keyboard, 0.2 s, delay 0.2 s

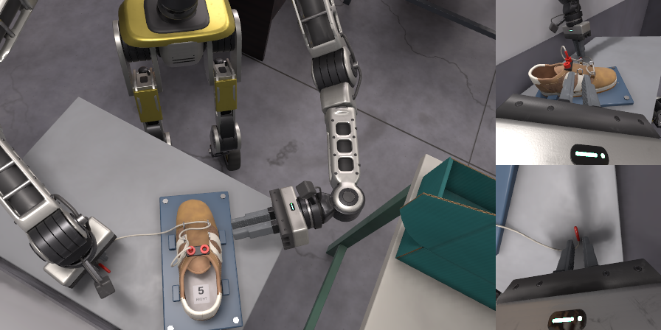R -223 773 132, 0 100 0, -57 0 -82, 17. L 49 694 185, -96 20 -21, -11 43 90, 16. Base. Camera 1647, 9 91 41, 100 -9 0

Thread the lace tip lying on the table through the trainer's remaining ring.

R> f3
